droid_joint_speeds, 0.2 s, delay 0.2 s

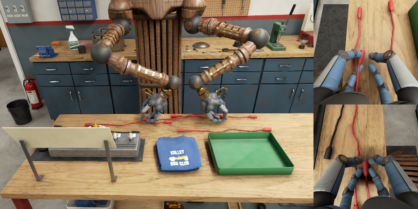R joints 10 87 -117 105 84 -101 -36, 526 -73 27, -1 -59 -81, -70 58 -42, 32, tips 0 -26 179, 25 0 179, 0 26 179, -26 0 179. L joints 50 90 -123 122 62 -98 -57, 533 384 27, 0 59 -81, 72 56 41, 32, tips 0 26 179, 30 2 181, -2 -25 177, -25 0 179. Torso joints 358. Base. Camera 1666 50 787, -86 -4 -51, -3 100 -3

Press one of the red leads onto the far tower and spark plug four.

[0.00, 0.00, 0.00, 0.00, 0.00, 0.00, 0.00, 0.84, 0.000, 0.000, 0.000, 0.000, 0.000, 0.000, 0.000, 0.000, 0.000, 0.000, 0.000, 0.000, 0.06, 0.10, 0.21, 0.15, 0.19, -0.04, -0.03, 0.83, 0.000, 0.000, 0.000, 0.000, 0.000, 0.000, 0.000, 0.000, 0.000, 0.000, 0.000, 0.000, 0.000, 0.000, 0.000, 0.00]
